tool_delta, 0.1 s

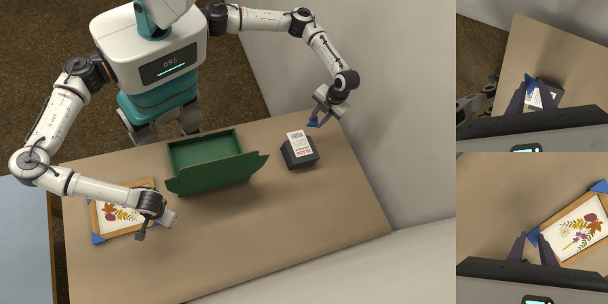R -139 1043 185, 0 100 0, -89 0 45, 33. L 453 961 573, 0 100 0, 69 0 -73, 32. Base. Camera 1959, 9 91 40, 100 -10 0

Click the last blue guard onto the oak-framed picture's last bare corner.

R499499522500500500487 L500500500500500500488 B500500500
